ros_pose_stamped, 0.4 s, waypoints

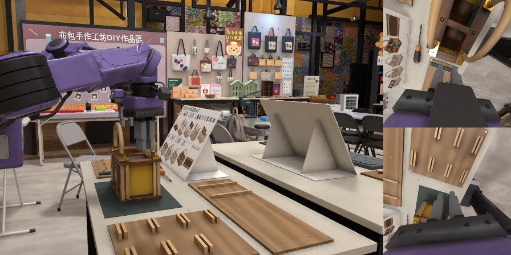R 404 -325 209, 0 0 -100, -92 -39 0, 15. L 468 60 220, 1 -1 -100, -100 -7 -1, 21. Base. Camera 143 -1082 363, 46 88 -14, 89 -46 0
right_pose: {position: {x: 0.4044, y: -0.3250, z: 0.2091}, orientation: {x: 0.835, y: -0.550, z: 0.001, w: 0.001}}
right_gripper: {position: 0.0151}
left_pose: {position: {x: 0.4680, y: 0.0599, z: 0.2197}, orientation: {x: 0.731, y: -0.683, z: 0.005, w: 0.000}}
left_gripper: {position: 0.0207}
base: {forward: 0.0000, left: 0.0000, turn_left: 0.000}

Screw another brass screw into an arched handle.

right_pose: {position: {x: 0.4046, y: -0.3253, z: 0.2090}, orientation: {x: 0.835, y: -0.550, z: 0.002, w: 0.001}}
left_pose: {position: {x: 0.4894, y: 0.1552, z: 0.0883}, orientation: {x: 0.841, y: -0.541, z: 0.002, w: 0.002}}
